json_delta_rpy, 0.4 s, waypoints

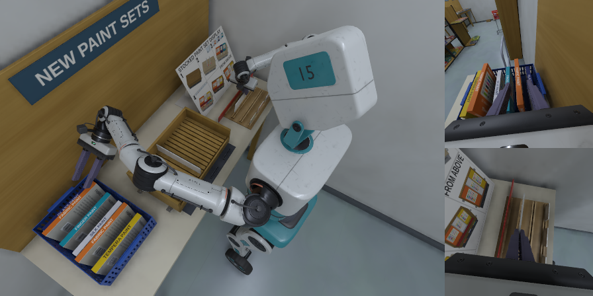R 473 -350 99, 8 -43 -90, -98 -19 0, 3. L 585 506 223, -13 81 -57, 99 15 0, 45. Base. Camera 9 481 1057, 30 -43 -85, -77 -64 5

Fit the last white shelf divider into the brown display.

{"right": {"position": {"x": -9.3, "y": 62.1, "z": 67.3}, "rotation": {"roll": -0.1, "pitch": -0.1, "yaw": 9.1}, "grip": 0.00}, "left": {"position": {"x": 0.2, "y": 0.1, "z": -0.2}}, "base": {"forward": -0.2, "left": 0.1, "turn_left": 0.0}}
